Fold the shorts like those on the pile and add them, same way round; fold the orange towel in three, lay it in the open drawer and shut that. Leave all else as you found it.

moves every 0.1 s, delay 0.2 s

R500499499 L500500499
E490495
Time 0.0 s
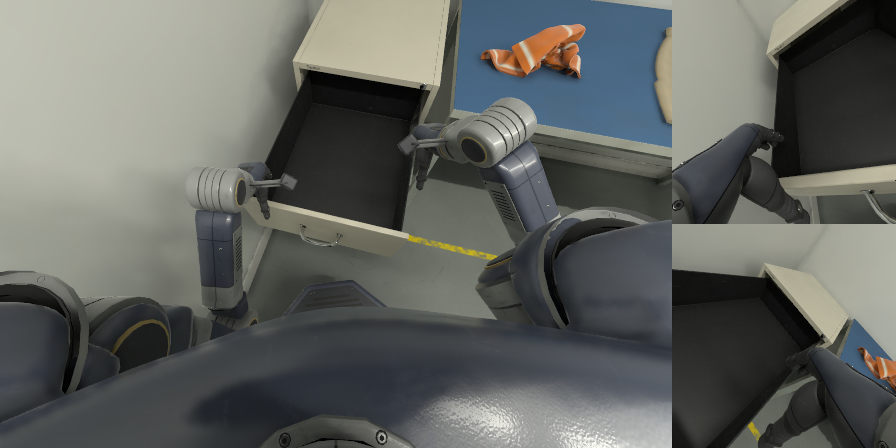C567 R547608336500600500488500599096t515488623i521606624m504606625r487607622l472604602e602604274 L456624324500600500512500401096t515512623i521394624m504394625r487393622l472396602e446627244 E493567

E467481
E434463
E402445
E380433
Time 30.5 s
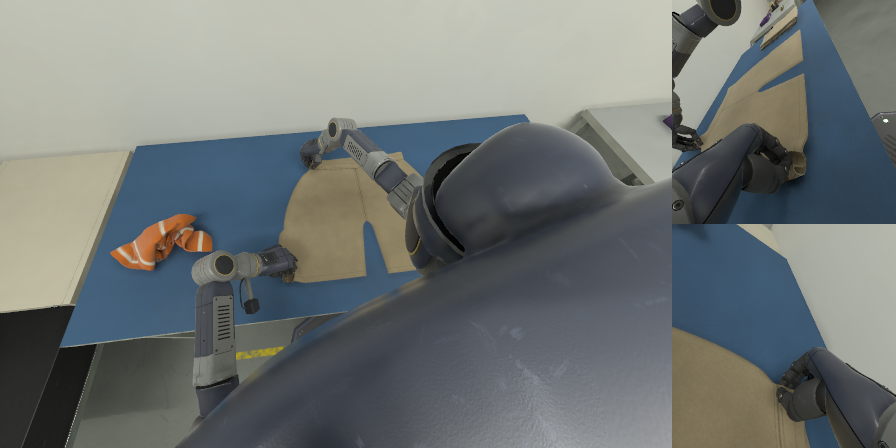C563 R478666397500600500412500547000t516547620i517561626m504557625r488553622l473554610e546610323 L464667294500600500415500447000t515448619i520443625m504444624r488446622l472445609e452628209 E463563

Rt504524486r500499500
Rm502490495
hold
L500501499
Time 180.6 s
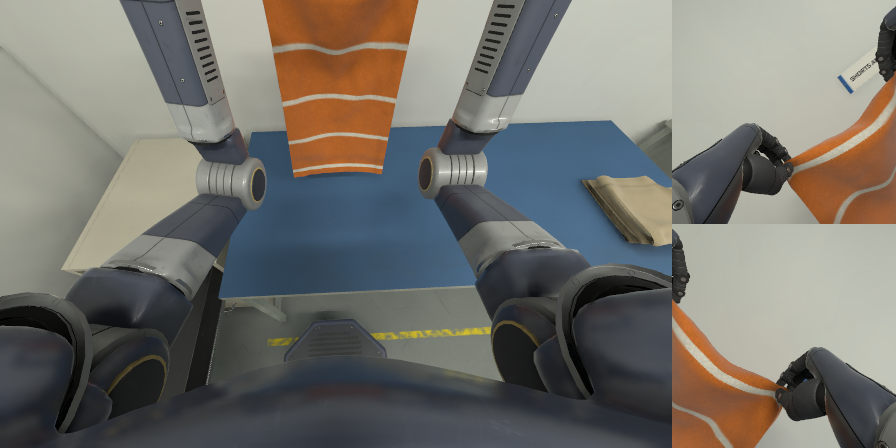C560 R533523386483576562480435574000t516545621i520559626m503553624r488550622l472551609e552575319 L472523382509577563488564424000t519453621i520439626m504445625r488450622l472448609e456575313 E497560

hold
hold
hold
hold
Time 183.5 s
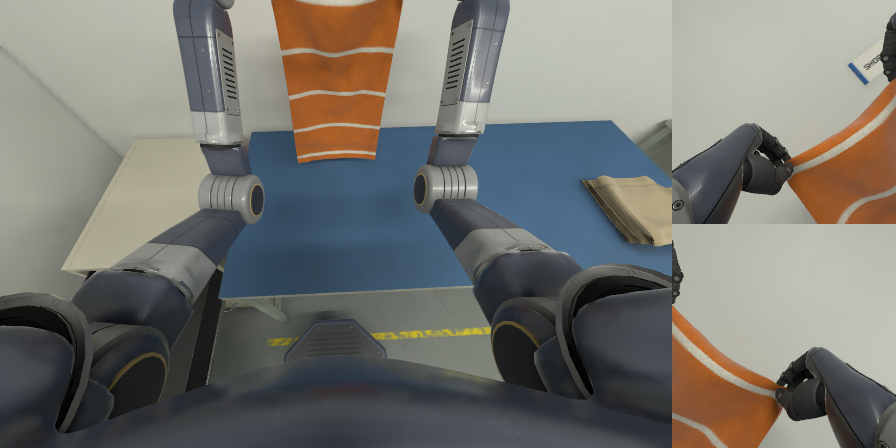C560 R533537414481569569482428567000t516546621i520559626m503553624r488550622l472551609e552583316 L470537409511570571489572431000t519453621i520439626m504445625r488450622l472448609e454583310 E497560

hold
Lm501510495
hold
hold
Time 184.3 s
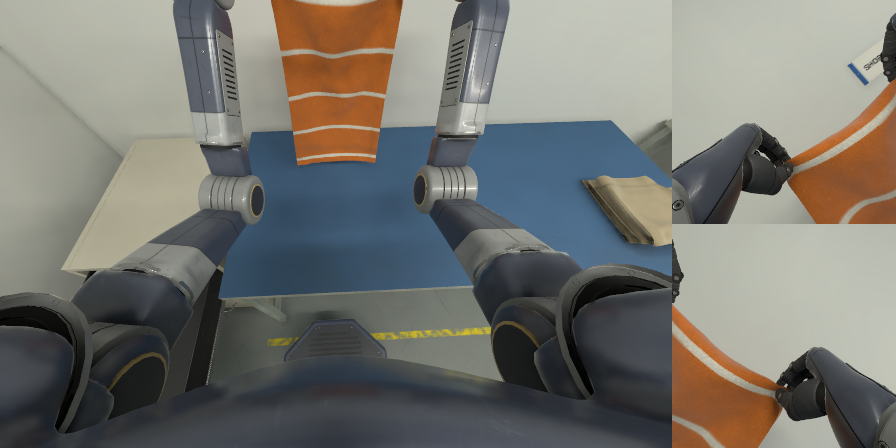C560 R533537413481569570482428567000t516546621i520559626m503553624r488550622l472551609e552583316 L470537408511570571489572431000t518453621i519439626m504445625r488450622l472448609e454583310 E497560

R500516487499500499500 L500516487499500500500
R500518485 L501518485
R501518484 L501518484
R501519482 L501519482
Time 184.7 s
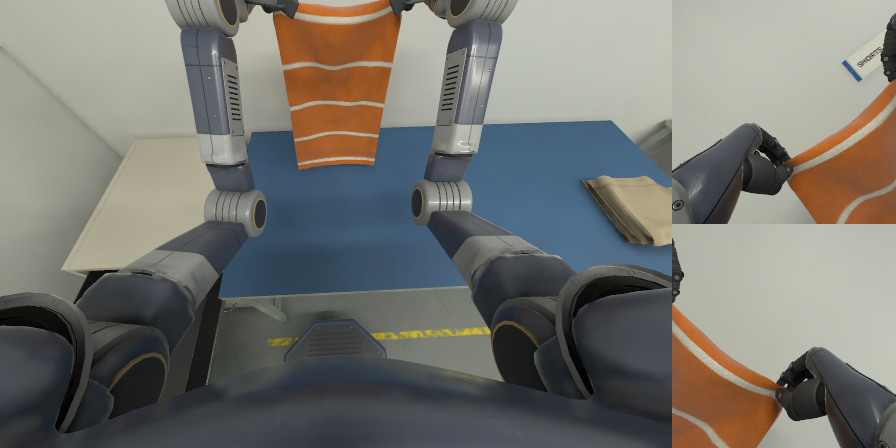C560 R533544409482570569482429568000t516546621i520559626m503553624r488550622l472551609e552590313 L470544404511570571489571431000t518453621i519439626m504445625r488450622l472448609e454590307 E497560

R501519481499500500500 L501519481499500500500
R500519479 L501519479
R501518477499499500500 L501518477499501500500
R501517475498499499500 L501517475498501500500
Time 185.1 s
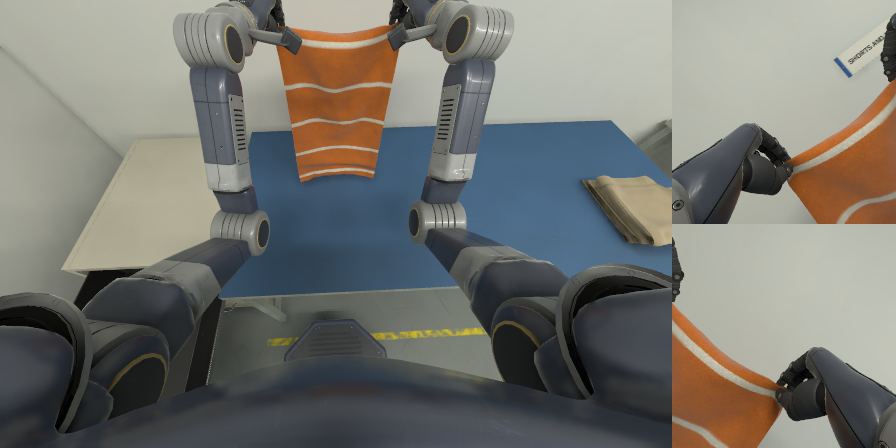C560 R533553401482570569482429568000t516546621i520559626m503553624r488550622l472551609e552599307 L470553397511571570489571430000t518453621i519439626m504445625r488450622l472448609e454599301 E497560

R501516473498499499500 L501516473498501501500
R501516470498499500500 L501516470498501501500
R501516469498498500500 L501516469498501500500
R501516469498498499500 L501517469497501500500
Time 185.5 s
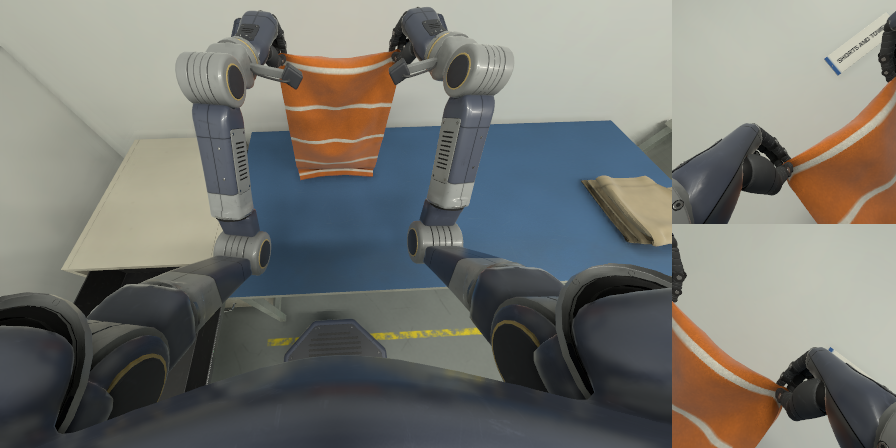C560 R534561390481572567480431569000t516546621i520559626m503553624r488550622l472551609e553607300 L471561386511572568487569429000t518453621i519439626m504445625r488450622l472448609e453607294 E497560

R502518469498499499500 L501518469497502500500
R501520470498499499500 L501519470498502501500
R501521471497498499500m502492496 L500521471498501501500
R501522472497498499500 L501523472497501500500
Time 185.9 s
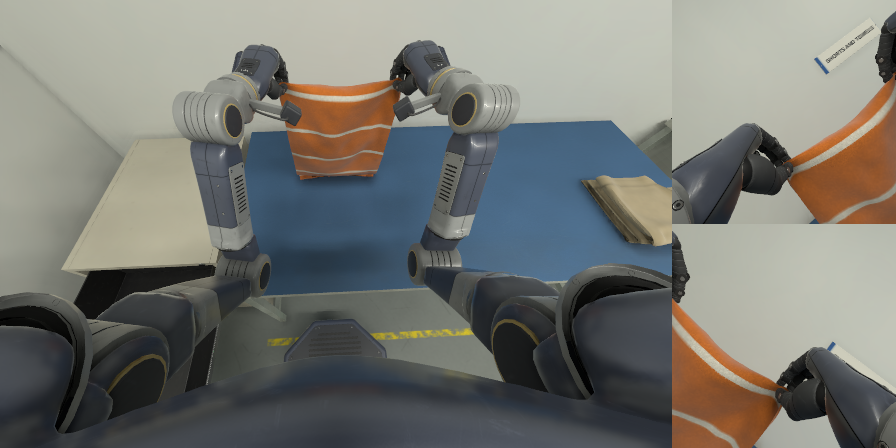C560 R534568379481574565479432570000t516546621i520559626m503553624r488550622l472551609e553615291 L472568374513574566486567427000t518453621i519439626m504445625r488450622l472448609e453615285 E497560

R502524472497498499500 L501524472497502500500
R501525472 L501525472497502501500
R501525473498498500500 L501525473498502501500
R501525473497498499500 L501526473498502501500
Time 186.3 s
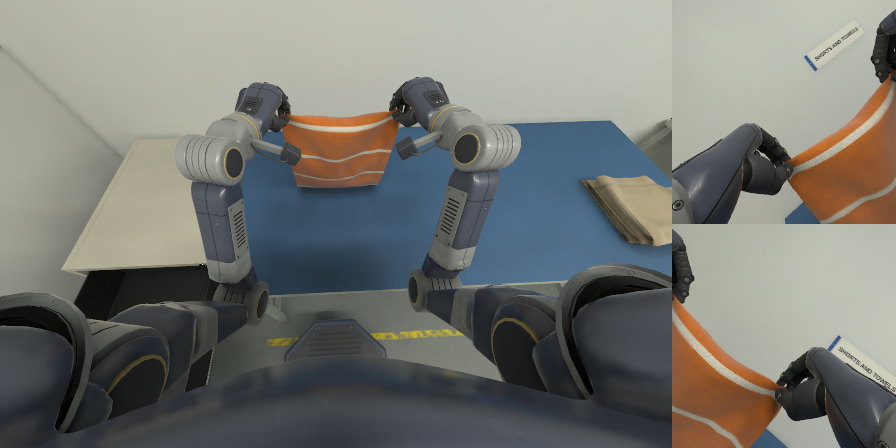C560 R535579365480576561476436573000t517545621i520559626m504553624r488550622l472551609e554622278 L472579360513577563484564425000t518453621i519439626m504445625r488450622l472448609e451622272 E497560

R501526473497498499500 L501526473497502501500
R501526474497498499500 L501526474497502500500
R502526475 L501526475498501500500
R501526474498499499500 L501526475498501501500
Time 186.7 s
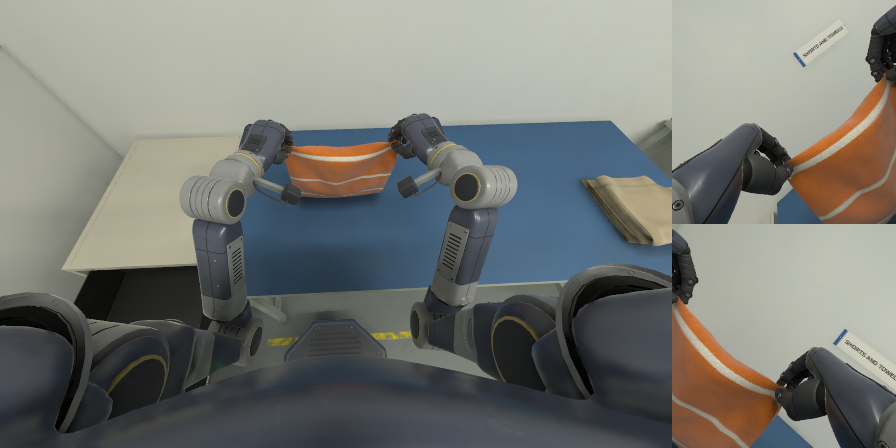C560 R536591354479579558473438574000t517545621i520559626m504553624r488550622l472551609e554628261 L473591349514579560481561423000t518453621i519439626m505445625r488450622l472448609e450628256 E497560

R501525474497498499500 L501525474497502501500
R501524475498497499500 L501524475497502500500
R501524476498497500500 L501524476498503500500
R501524477498498500500 L501524476498503501500
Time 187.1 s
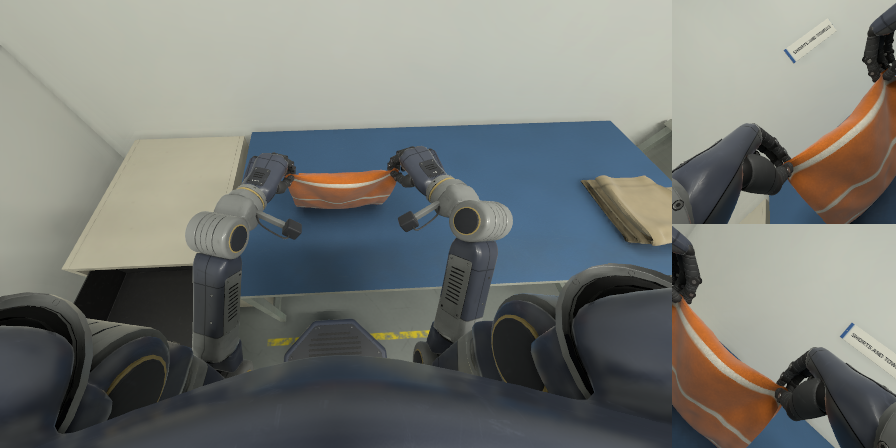C560 R536601344479581555471441575000t517545621i520559626m504553624r488550622l472551609e552629242 L473601340515581557479559422000t519453621i519439626m505445625r488450622l472448609e447629236 E497560

R501523477498498499500 L500523477498502501500
R501522478498497499500 L501522478499502500500
R501521479 L501521479499502500500
R501521479499498500500 L501521479498502501500
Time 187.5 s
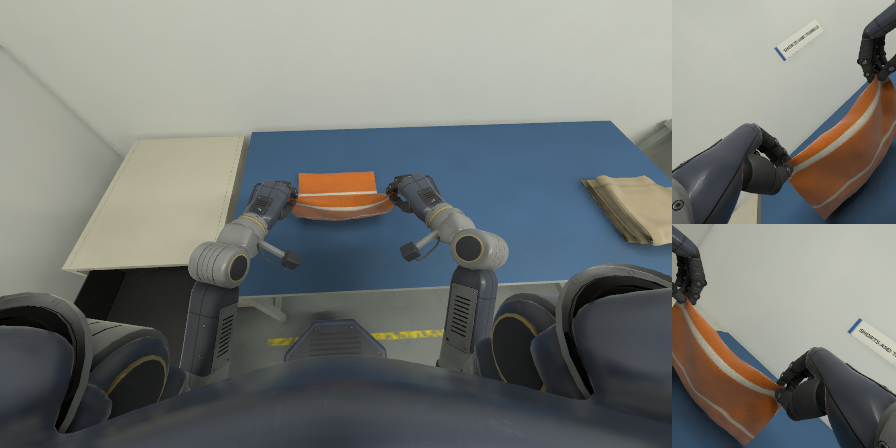C560 R537613333478583552467444576000t517545621i520559626m504553624r488550622l472551609e550625224 L474613328516583554475556421000t519453621i519439626m505445625r488450622l472448609e445625217 E497560

R501520480498498499500 L501520480498502501500
R501519482498498499500 L501519482499502500500
R501518483499498500500 L501518483499502500500
R501517484499498500500 L500517484499502500500
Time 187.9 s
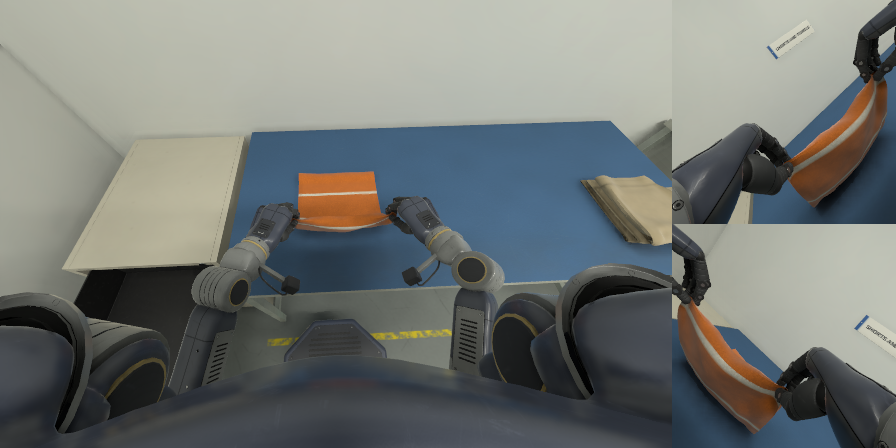C560 R537622325477584550465445576000t517545621i520559626m504553624r488550622l472551609e548619210 L474622320517584552473554421000t519453621i519439626m505445625r488450622l472448609e442618203 E497560

R501515485499498499500 L500515485499502500500
R501514487e496489486 L501514487t501474485
R500512489499499500500 L501512489499501501500
R500507493 L500507493
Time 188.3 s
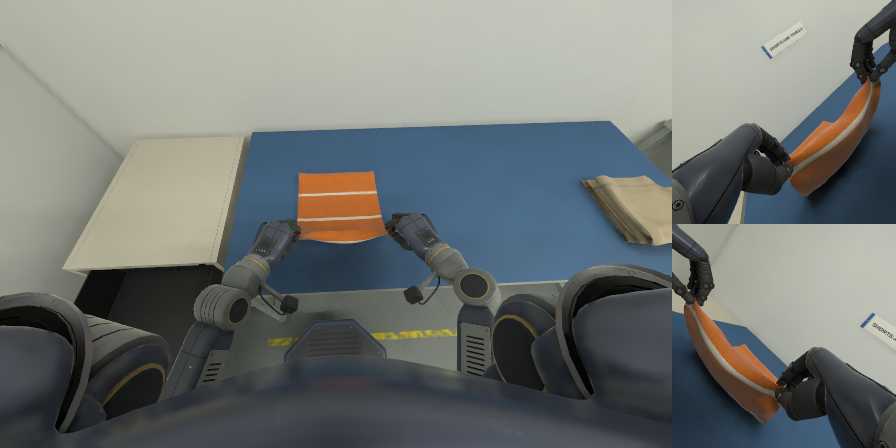C560 R538629318476584548462447576000t517545621i520559626m504553624r488550622l472551609e548613202 L474629313519584550470554421000t519453621i519439626m505445625r488450622l472448609e437610194 E497560

L500502498
hold
hold
hold
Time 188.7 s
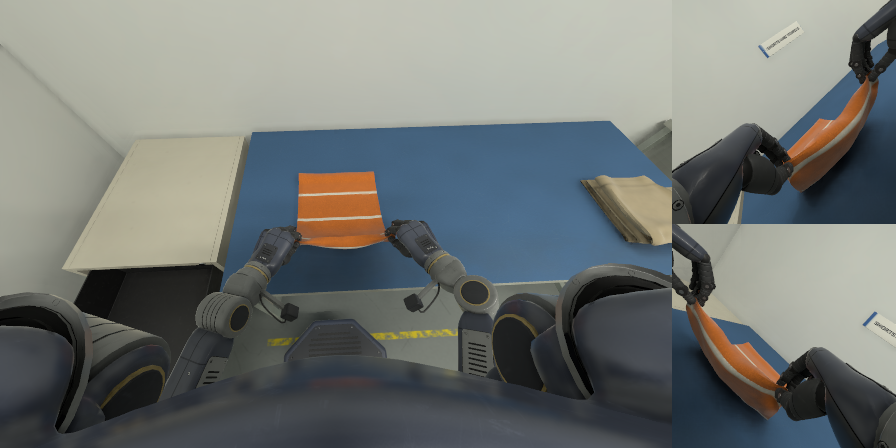C560 R538632316476585547462447576000t517545621i520559626m504553624r488550622l472551609e547610199 L475631311518585549469553421000t519453621i519439626m505445625r488450622l472448609e435607191 E497560

hold
R500500501 L500500500
L501500501
hold
R501500500
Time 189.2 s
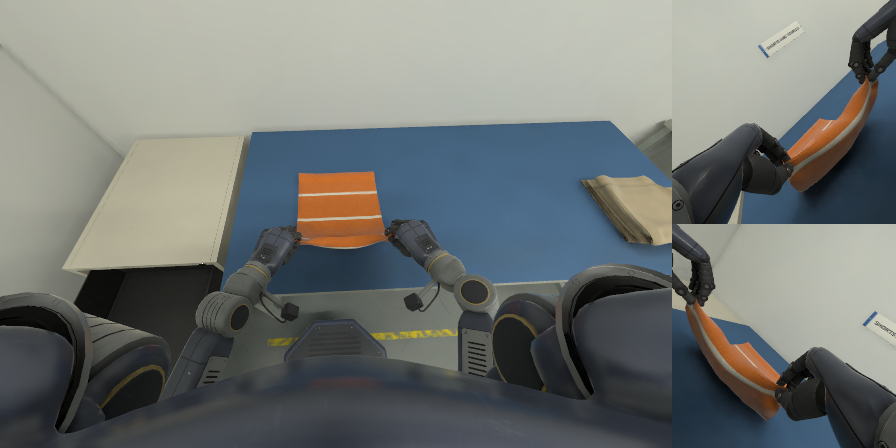C560 R538632316476585547462447576000t517545621i520559626m504553624r488550622l472551609e547610199 L475632311518585549469553421000t519453621i519439626m505445625r488450622l472448609e435608191 E497560

hold
R500500500
hold
R500503498 L500503498
R500508495 L500508495
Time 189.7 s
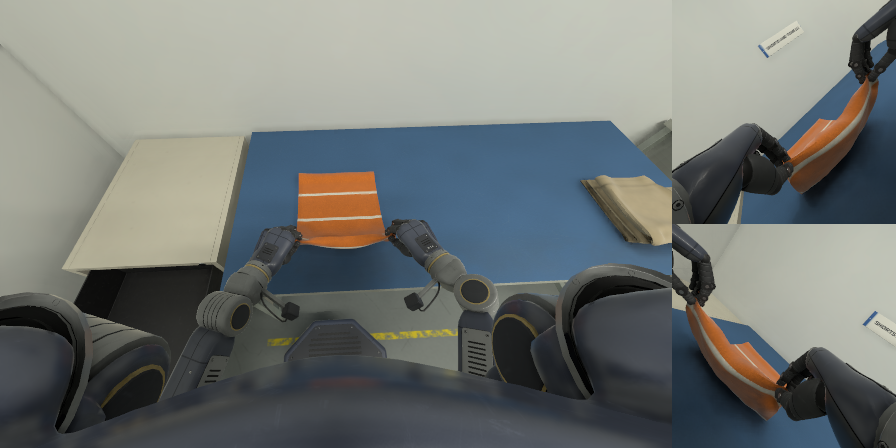C560 R538632316476585547462447576000t517545621i520559626m504553624r488550622l472551609e547611199 L475632311518585549469553421000t519453621i519439626m505445625r488450622l472448609e436608192 E497560

R500513492 L500513492
R501515490501501500500 L501515489501499499500
R501516488 L501516488
R501517486501501500500 L501517487500499500500
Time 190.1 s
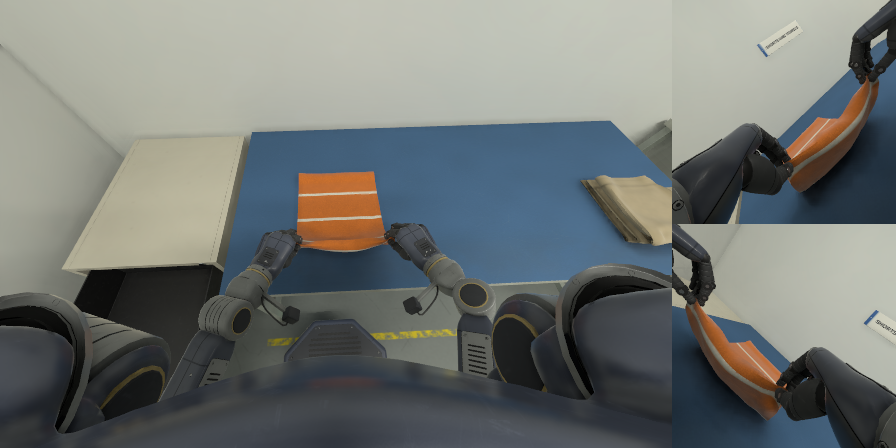C560 R538635314476585547462447576000t517545621i520559626m504553624r488550622l472551609e547609197 L475635309518585549469553421000t519453621i519439626m505445625r488450622l472448609e434606190 E497560

R501517485 L501517485500499500500
R501516484500502500500 L501517483501499500500
R501515482 L501515482501499500500
R501514481501501501500 L500514481
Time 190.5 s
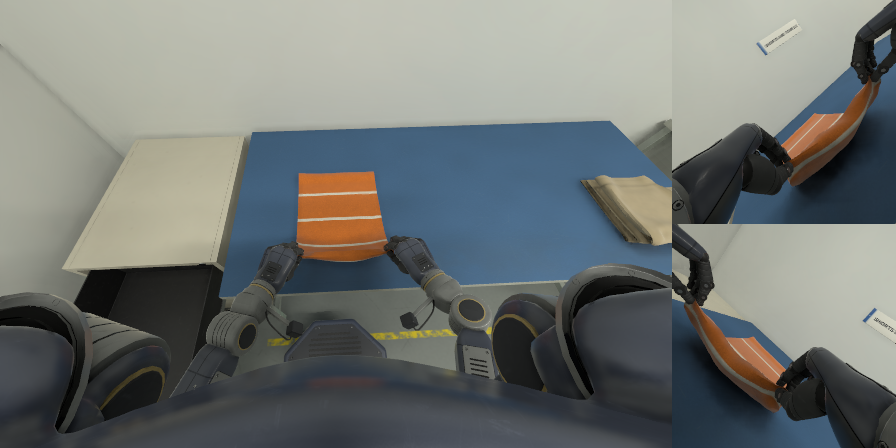C560 R538642309477584549463446576000t517545621i520559626m504553624r488550622l472551609e547603191 L475642304518584550471554421000t519453621i519439626m505445625r488450622l472448609e433601186 E497560

R501513480501501501500 L501513480500499500500
R501512479500501500500 L501512480500498500500
R501510480500501500500 L501510480
R501509480 L501509480501499499500
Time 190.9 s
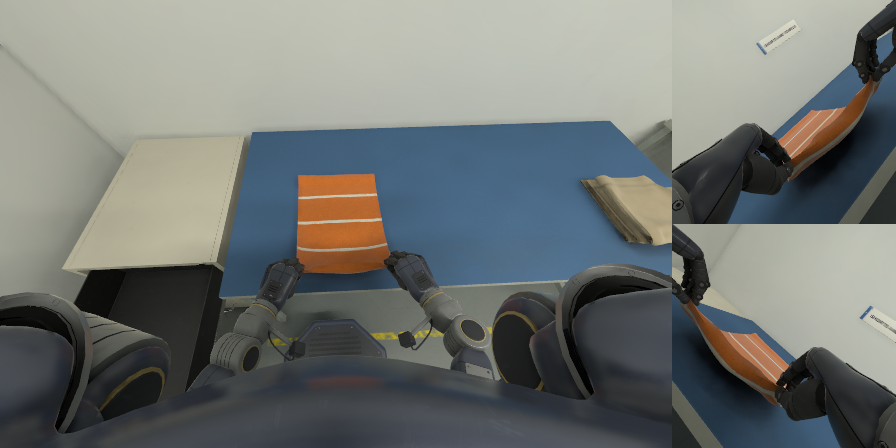C560 R539649301477583550465445576000t517545621i520559626m504553624r488550622l472551609e542596187 L476648296517584552472554421000t519453621i519439626m505445625r488450622l472448609e431594182 E497560

R501508480500501500500 L502508480
R501507481500501500500 L501507481500499500500
R500505483501501500500e492488496 L501504483
R501504485e498489495 L501503485500499500500
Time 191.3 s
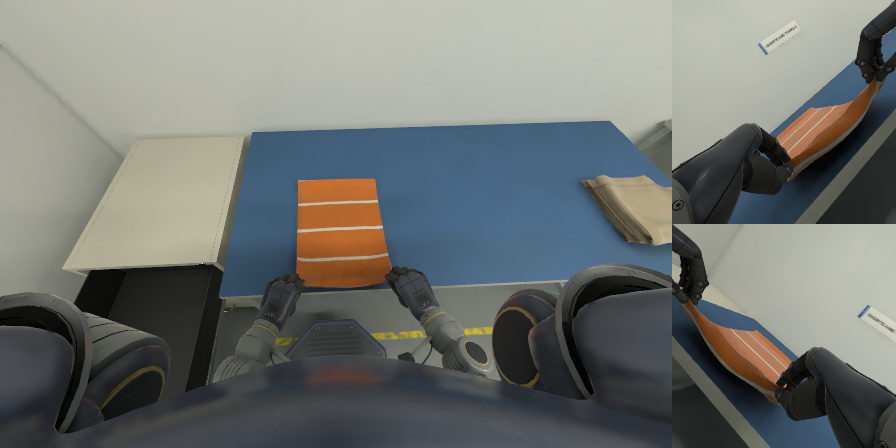C560 R539653292478583551466445576000t517545621i520559626m504553624r488550622l472551609e536590185 L476652287517583553475556421000t519453621i519439626m505445625r488450622l472448609e430588178 E497560

R501502490e501492496 L501502490
R501501496e502497498 L501501496
hold
hold
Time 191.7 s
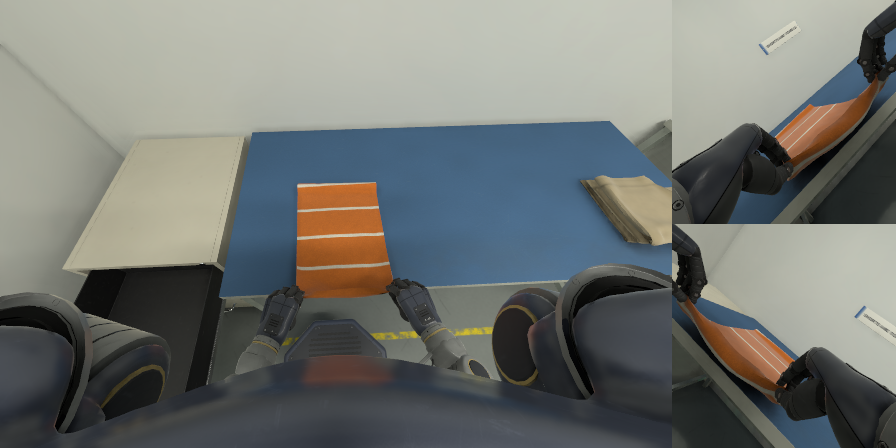C560 R539654285478583552467444576000t517545621i520559626m504553624r488550622l472551609e534586183 L476654280516583553476556421000t519453621i519439626m505445625r488450622l472448609e431584176 E497560

hold
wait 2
R500500501 L500501501
hold
hold
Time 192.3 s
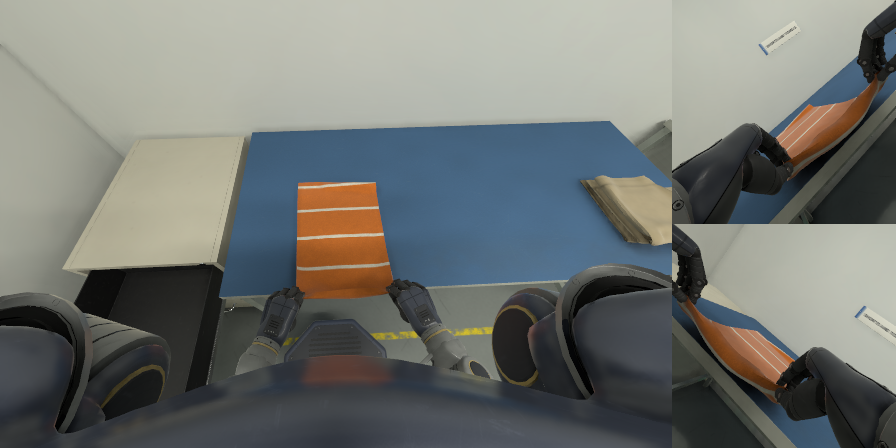C560 R540654285478583552467444576000t517545621i520559626m504553624r488550622l472551609e535586183 L476654280516583553476556421000t519453621i519439626m505445625r488450622l472448609e431584176 E497560

R500500500
R500501497499501500500e501496498 L501501498499499500500
R500502493498502500500e501492496 L501502495498498500500
R500503491498503499500e498491497 L501502493498498501500
R501503491498503499500 L501502492498498501500
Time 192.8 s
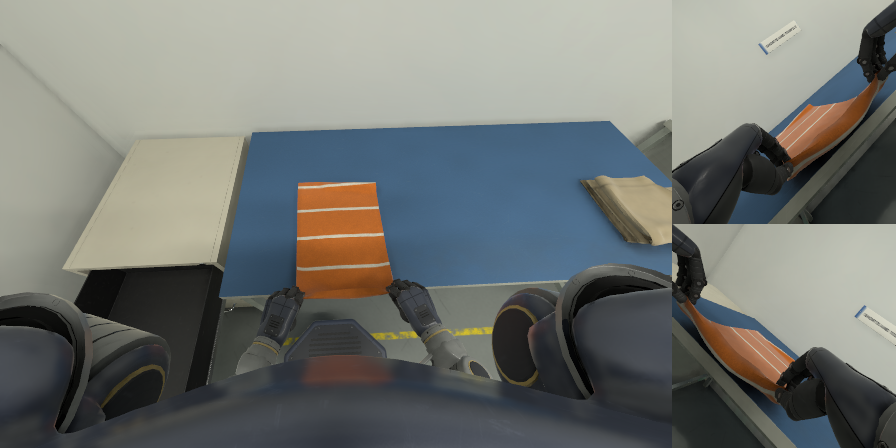C560 R540655285479583551468445577000t517545621i520559626m504553624r488550622l472551609e535585183 L477655280516583553476555420000t519453621i519439626m505445625r488450622l472448609e431584176 E497560

R501502491498502499500 L501502493498497501500
R500502492498502500500e500491496 L500503494498498500500
L500502496498499500500
R500501499499500500500
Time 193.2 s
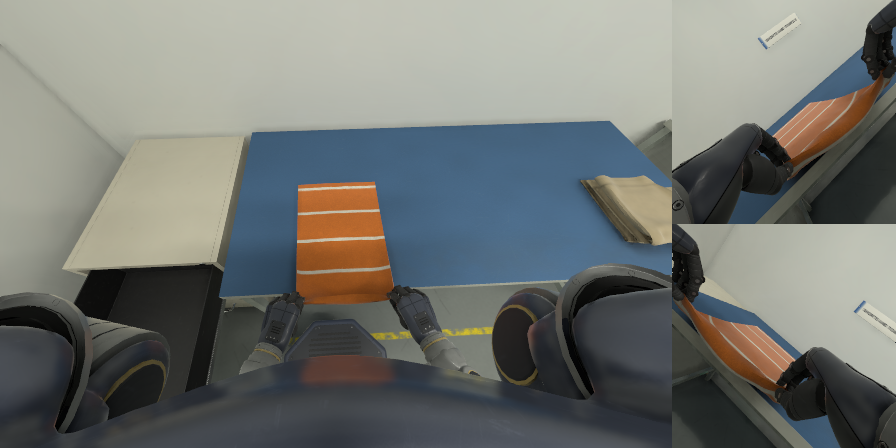C560 R540656281482585550470447579000t517545621i520559626m504553624r488550622l472551609e533581181 L477656277513585551478553418000t519453621i519439626m505445625r488450622l472448609e435581174 E497560

hold
hold
hold
hold
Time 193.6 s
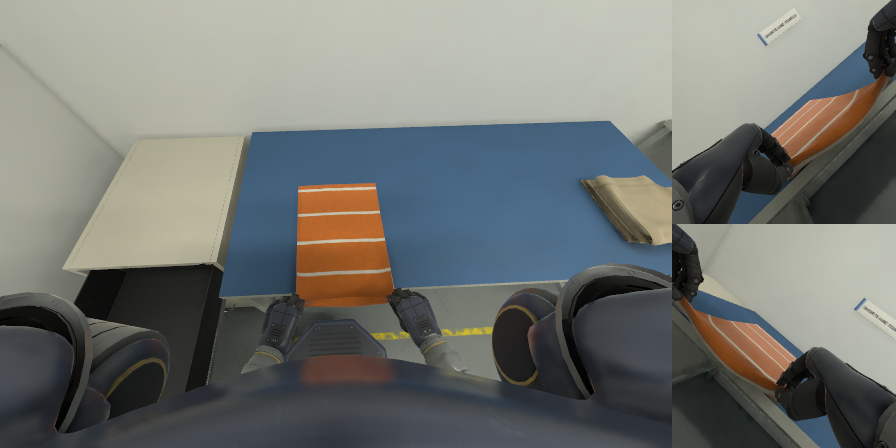C560 R540656279482586548471448580000t517545621i520559626m504553624r488550622l472551609e534580181 L477656275512586550479551417000t519453621i519439626m505445625r488450622l472448609e436580173 E497560

hold
R500496505501500500500 L500496505501500500500
R499492509 L499491509
R499489512501500500500 L498489512502501500500
R499488514502499501500 L498489513502501499500
R499488515502499501500 L499488515502501499500
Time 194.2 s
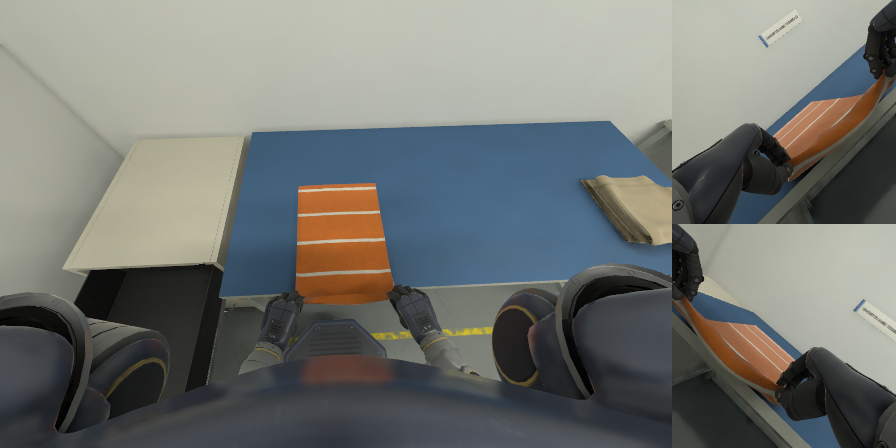C560 R540655281482585549471448580000t517545621i520559626m504553624r488550622l472551609e534580181 L477654277512585550479552417000t519453621i519439626m505445625r488450622l472448609e436580173 E497560

R499488516502499501500 L499487516502500500500
R499487518502500501500e512508501 L499487517502500500500
R499486520502500501500 L499486519502500499500
R499485521502500500500 L499485521
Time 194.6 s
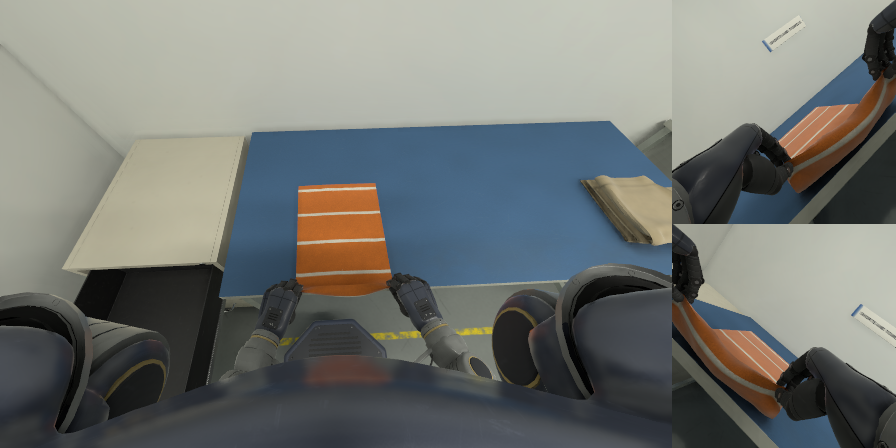C560 R539648288480583552470445578000t517545621i520559626m504553624r488550622l472551609e537582181 L476648284514584553479555419000t519453621i519439626m505445625r488450622l472448609e435582174 E497560

R499485522501500500500 L499485522501500500500
R499486524501500500500 L499485524502500500500
R500487525 L499486525
R500490525501500501500e525520511 L498490526
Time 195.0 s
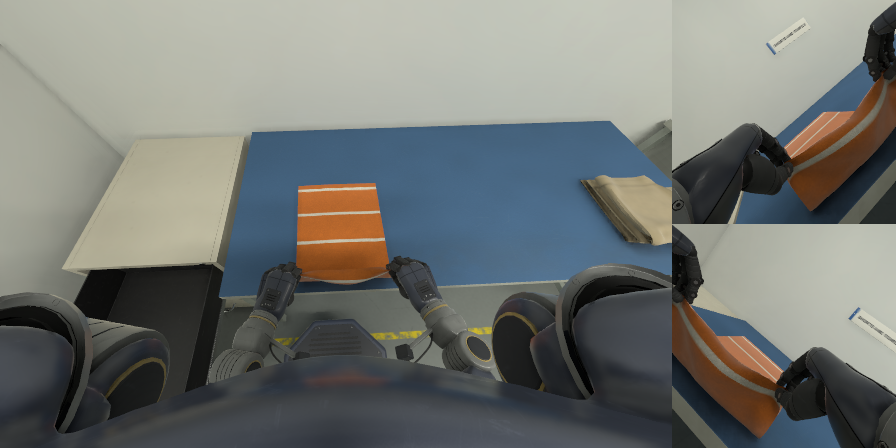C560 R538642298480582553471443577000t517546621i520559626m504553624r488550622l472551609e544587182 L475642293514582555479557421000t519453621i519439626m505445625r488450622l472448609e437587176 E497560

R499494526500501500500e524523514 L498494527
R497498528498502499500e512528519 L500499528498498500500
R497499530496503499500e489532525 L500501529495497501500
R498501531494504498500 L499502530494497502500
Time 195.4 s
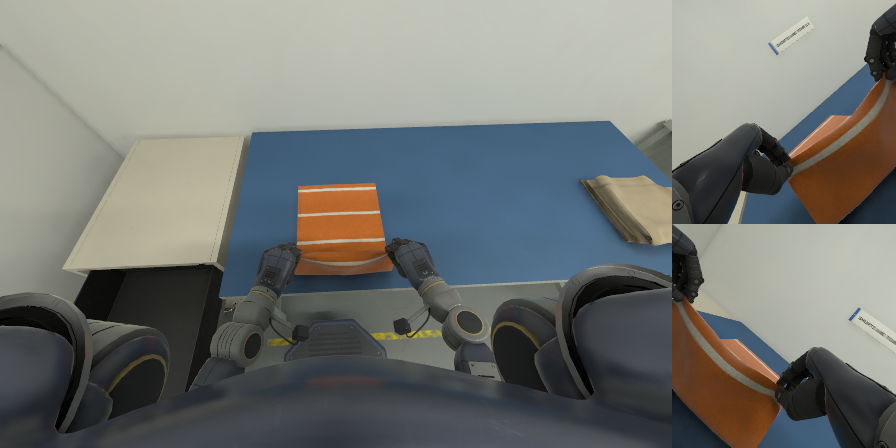C560 R538639309480582553471443577000t517546621i520559626m504553624r488550622l472551609e554596186 L475638305514582555479557421000t519453621i519439626m505445625r488450622l472448609e441597182 E497560

R498504530493504498500 L498503530493497501500
R499505527493504498500 L499504528493496501500
R499505525493504498500 L499505525493496501500
R499507522493505498500 L500507521493495501500
